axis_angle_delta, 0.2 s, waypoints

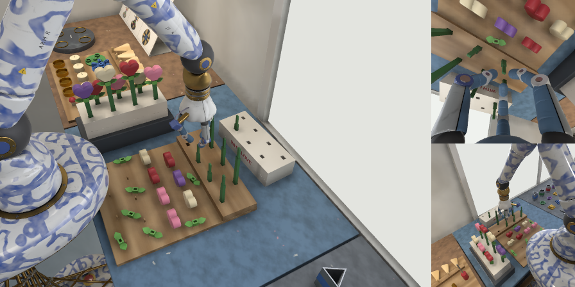R 475 -10 129, 1 -1 -100, 11 99 0, 24, tips 0 -20 146, 17 10 147, -17 10 147. Base. Camera 131 -592 792, 40 58 -71, 84 -54 4

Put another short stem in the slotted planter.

position: -0.1 0.0 -0.8; rotation: -0.66 0.13 0.74 0.1; gripper: 2.4; thumb: 0.0 0.1 0.0; index: 0.0 0.0 0.0; middle: 0.0 0.0 0.0
